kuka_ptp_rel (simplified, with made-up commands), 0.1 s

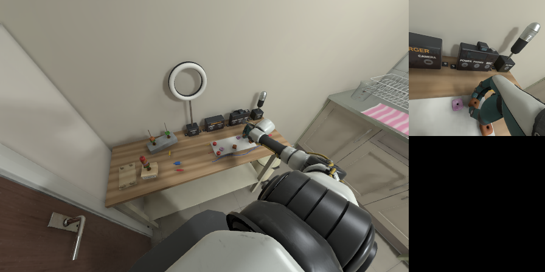R joints -11 56 79 36 -37 58, 396 -630 32, 20 16 -97, 65 -76 0, 18, tips 16 29 124, 23 63 125, 7 62 125, -10 40 63, -21 39 57. Torso joints 455. Base. Head -36 47. Camera 54 -53 697, 55 -39 -74, -59 -81 0

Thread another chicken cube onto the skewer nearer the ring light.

PTP_REL {A1 -1.07, A2 0.93, A3 1.94, A4 -0.71, A5 -0.68, A6 2.25}
GRIP(3.8)
